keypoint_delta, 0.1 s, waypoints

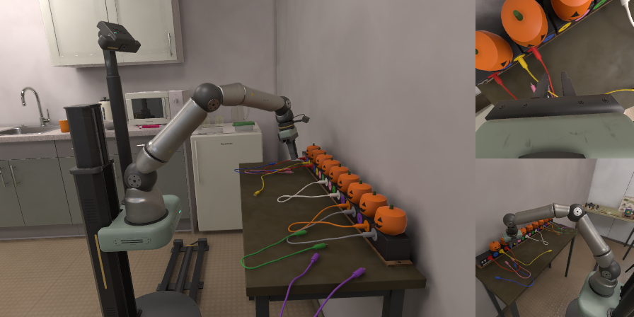R 229 326 1201, 22 97 -10, -43 0 -90, 25. Base. Camera 418, -1 26 97, 100 5 0

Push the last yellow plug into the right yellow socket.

R477497477501500482483500493 B500500500
